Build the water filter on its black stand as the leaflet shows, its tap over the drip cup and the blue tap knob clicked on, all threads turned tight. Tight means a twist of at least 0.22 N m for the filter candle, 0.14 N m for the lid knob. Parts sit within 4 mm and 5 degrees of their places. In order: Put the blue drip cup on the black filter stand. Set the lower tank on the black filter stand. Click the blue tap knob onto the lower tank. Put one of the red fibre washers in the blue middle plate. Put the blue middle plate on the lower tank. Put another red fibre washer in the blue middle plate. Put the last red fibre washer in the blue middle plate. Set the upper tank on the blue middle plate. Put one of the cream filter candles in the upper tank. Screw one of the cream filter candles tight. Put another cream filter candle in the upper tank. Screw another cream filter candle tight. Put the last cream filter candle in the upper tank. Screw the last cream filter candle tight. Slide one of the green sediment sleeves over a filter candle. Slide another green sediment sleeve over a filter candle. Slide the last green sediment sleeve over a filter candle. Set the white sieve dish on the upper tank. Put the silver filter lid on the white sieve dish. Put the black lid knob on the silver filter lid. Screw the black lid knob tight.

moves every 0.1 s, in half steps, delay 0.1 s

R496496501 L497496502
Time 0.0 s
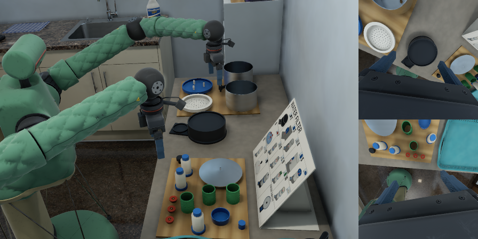C532 R467669479500600500524500403110e365631405 L521683619500600500524500403110e427645703

B501504495
B505515483
R498496504 L497498502 B509529468
B514542455
B517550445
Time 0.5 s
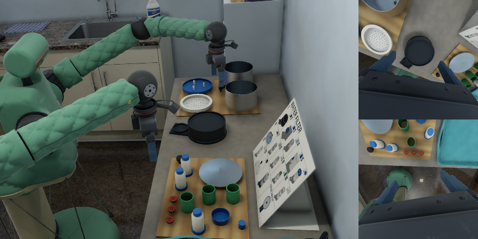C532 R461669477500600500517501401110e357630409 L524683613500600500517500401110e433645704

B519554440
R497498500 B518552442
B516548446
B512539456
B508527471
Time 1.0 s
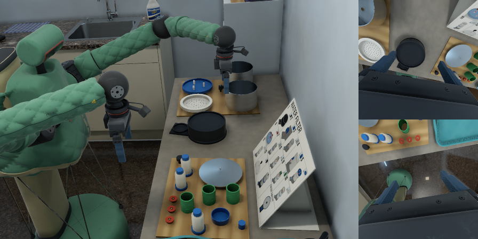C532 R439669477500600500495500400110e320631435 L531683596500600500495500400110e465645702

B504513486
hold
hold
hold
hold
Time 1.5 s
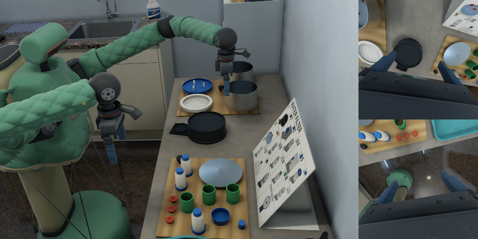C532 R436669476500600501492501400110e317631438 L531683593500600501492501400110e468645702

hold
hold
hold
hold
hold
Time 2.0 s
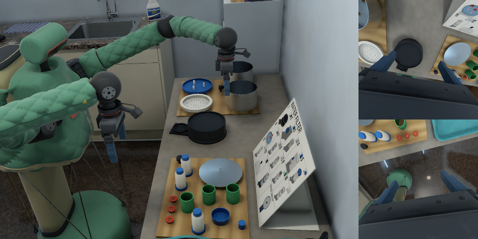C532 R437669477500600500492500400110e317631439 L531683594500600500493500400110e468645703

hold
hold
R501498502500500497500
R506498498501498494500
R512500493500498493500e510502497
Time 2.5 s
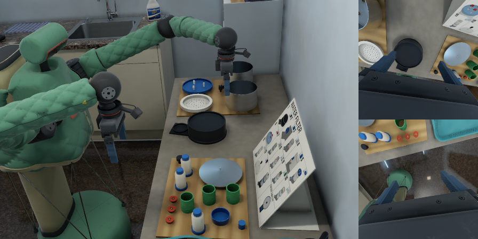C532 R437669477501600501493501400110e317631438 L531683594500600500493500400110e468645703

R516500491499496488500e509502498
R520500490499496486500e506508495
R525498486500494483500e508512494
R531498484498494481500e507514492
R535498481499492478500e508518491
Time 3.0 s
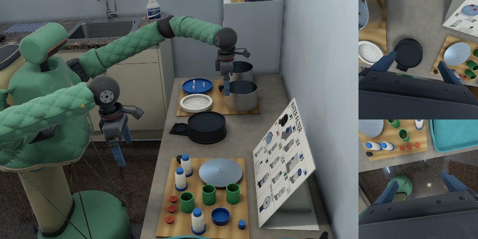C532 R443670473513599500497501400110e316634437 L531683594500600500493500400110e468645703

R540498477499492476500e507522490
R543496475497490472500e506526488
R547494472495488471500e506526488
R551490471493488468500e506526488
R554486469491488464500e506530488
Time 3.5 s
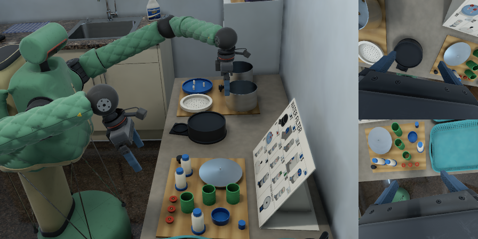C532 R457669465540592500507497400110e315642434 L531683594500600500493500400110e468645703

R556482468489486463500e508536487
R557478466488484461500e509538486
R559474465485484461500e511540484
R559470465481484459500e514542485
R559464468479482456500e514548485
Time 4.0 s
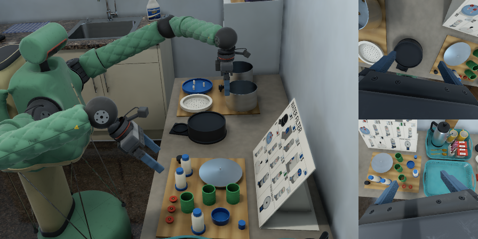C532 R472665456566575498517482403110e315650431 L531683594500600500493500400110e468645703

R555460471476482455500e514548485
R554454472474482452500e518554484
R551450474471482452500e521556484
R545448481469482453500e526556485
R543444487465480451500e529558485
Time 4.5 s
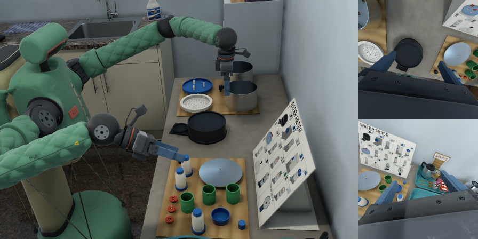C532 R488654448591540498519452414110e316661428 L531683594500600500493500400110e468646703

R538442494461480449500e534566485
R531442501459482449500e535566486
R524442509453484448500e540570487
R518448517447486447500e542570489
R513450523441486445500e547570489
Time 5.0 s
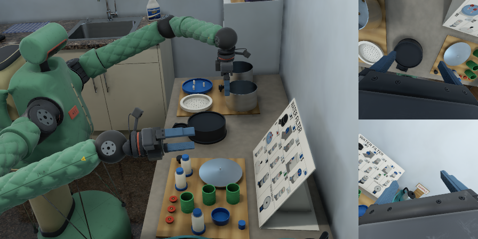C532 R498638448599491510497414448110e322676425 L531683594500600500493500400110e468645703

R507460530435490447500
R504468535433494448500
R503482540430496450500
R504492545429500453500e556552498
R504502552428500454500e553544500 Le505504484
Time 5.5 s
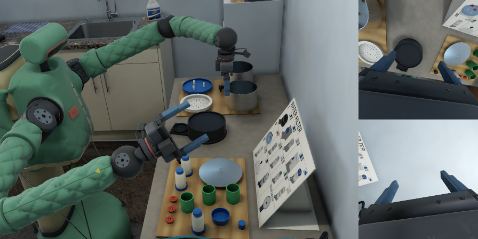C532 R501631457586461533457410507110e333689424 L532683594500600500493500400110e468645703

R504510555431500455500e554536499
R504516568423500451500e560536502
R507526572421500452500e562528503
R510534573426498456500e562524506
R509538571427496457500e560522507
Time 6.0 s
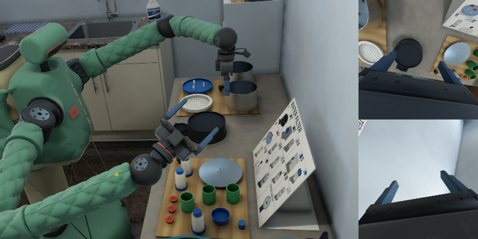C532 R503637472569460560428457554110e345695424 L532683594500600500493500400110e467645703

R507548572427494457500e560514507
R507554572430490458500e562508508
R508558567431488459500e563506510
R510564563433486461500e564502512
R509570556431484462500e565500513
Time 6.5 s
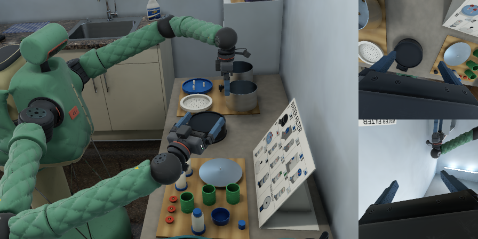C532 R506652489552482583419520555110e355696426 L532683594500600500493500400110e467645703

R509572551432480464500e562494513
R509572541436478466500e558490514
R508572534437478467500e559492515
R508570524437476470500e556486515
R507568512439474473500e556480515
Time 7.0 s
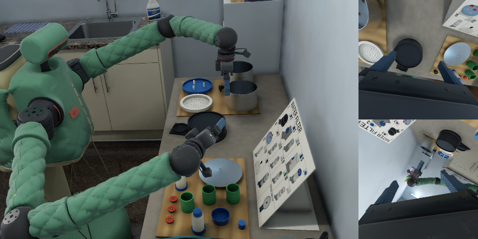C532 R509674500534526590429570506110e370692429 L532683594500600500493500400110e467645703

R509562506441472475500e557482519
R508558497443472478500e552480519
R507554490445472481500e549478518
R505544481448474484500e546474518
R506538475449474486500e543476517
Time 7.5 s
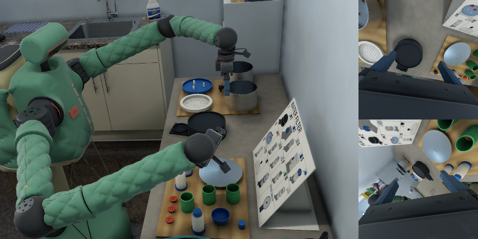C532 R512690499522561576448573456110e378687432 L532683594500600500493500400110e467645703

R504530469452474489500e545474519
R505526466452474493500e543472520
R503516465456476495500e540472520
R502508463460478497500e536474518
R499504463463480498500e532480516
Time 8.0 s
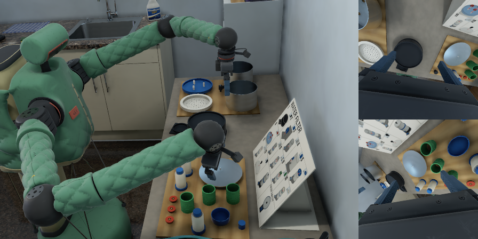C532 R514697490512587548469549418110e386679435 L532683594500600500493500400110e467645703

R499500463464480499500e530476517
R499498463466482501500e528476517
R499492466470486503500e528480517
R497488467472486503500e530482517
R498488471477488503500e526484515
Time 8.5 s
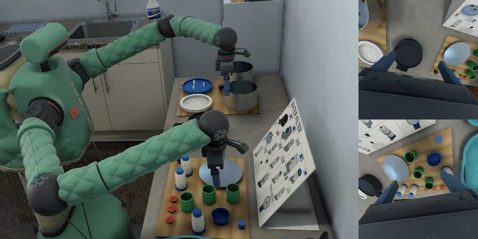C532 R514698479505598521484521404110e390672438 L532683594500600500493500400110e467645703

R499486476480490503500e524484515
R496488478482492503500e520486513
R495488481485494504500
R496488485487494502500
R497488490490496503500
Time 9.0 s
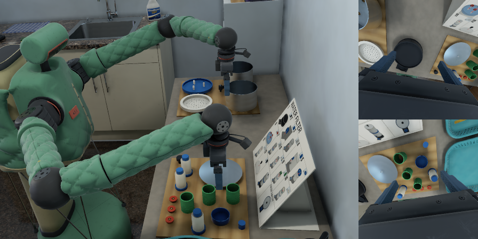C532 R514696472501600505491505400110e392668440 L531683594500600500493500400110e467645703

R498490494493498500500
R498494497496498501500
hold
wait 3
R498494504
R496492505
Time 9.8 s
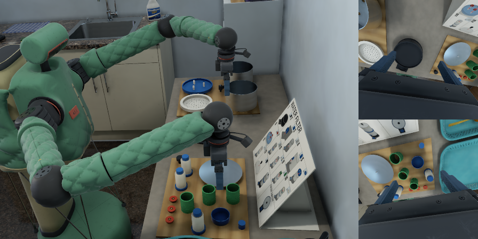C532 R514695470500600500494500400110e393667440 L531683594500600500493500400110e467645703

R496492505
hold
hold
R497524502500500500470 L507502530500490500460
R497556502 L519508558500478500460
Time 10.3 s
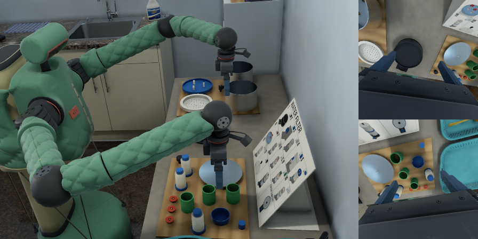C532 R513695471500600500494500400110e393667440 L532683595500600500493500400110e467645705

R498586504 L531514587500468500460
R498604504e505536496 L538518607500460500460
R498610501e499536496 L540520615500456500460
R497604500e503536498 L541520617500454500464
R496576501 L541520617499454498500
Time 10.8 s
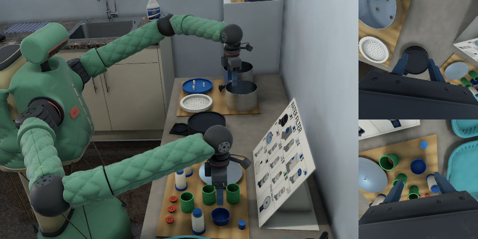C532 R513718471500600500493500400080e391675438 L541688618500600500524500403041e464648719

R497548502 L541520617499454498500
R500520503 L541520617500456500500e491518537
L541518617502456499500
L543518616502456499500
L542520619500454500500
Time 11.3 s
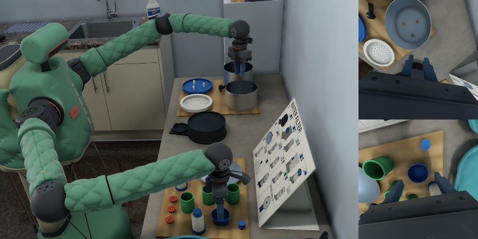C532 R513731471500600500493500400080e390679437 L553694649500600500562500422026e459651735

L541520617500454500500
L541520617500456500500e498520517
L543520616500456500500e500518510
L541518614502456499500e502522506
L540520615502456499500e506524501
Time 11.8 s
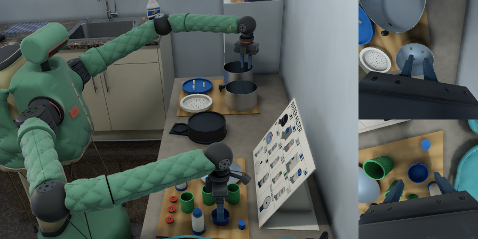C532 R513731471500600500493500400080e390679437 L566701684499600500591500459026e455657747

L541522617502456499500e509524496
R497496502 L541520610502458499500e515524486
L534516597499462498500e518524484
L523510570499472498500e515518481
L513504543502484499500e517514477
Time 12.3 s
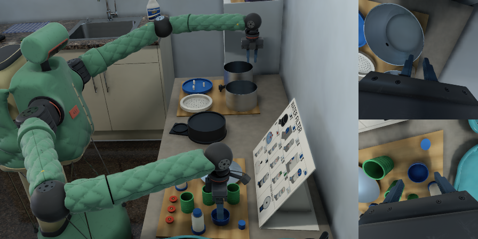C532 R513731471500600500493500400080e390679437 L576706710500600500600500493026e455660749

L505500519
L499498506502498499500
hold
hold
hold
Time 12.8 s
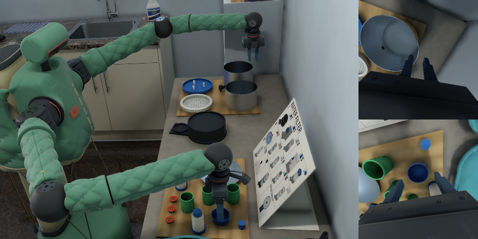C532 R513731471500600500493500400080e390679437 L578707716500600501600500501026e455661749

hold
L497498502
L495496504
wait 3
R498514501 L496518498498500501500
R500532503500500497500 L496538495
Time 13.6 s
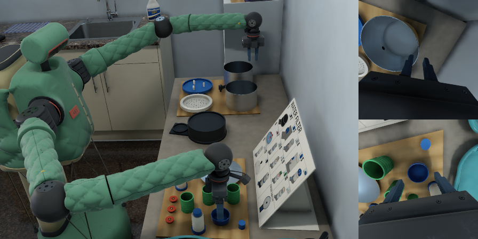C532 R513732471500600500493500400080e390679437 L578708715500600500600500501026e455661749

R500536503 L499544498
R500530503 L498538501
R497526502 L497532502
R497520502 L496532501
R498508501 L496530501
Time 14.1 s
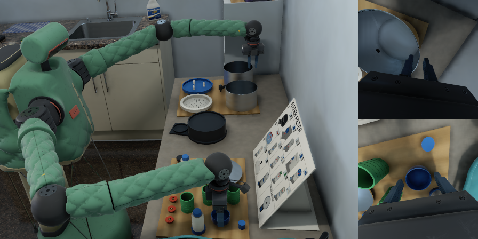C532 R513741471501600500493500400080e390682437 L578718715500600500600500501026e455665750

L498524501
L500514503
hold
hold
R497496502500500500479 L497496502500500500474
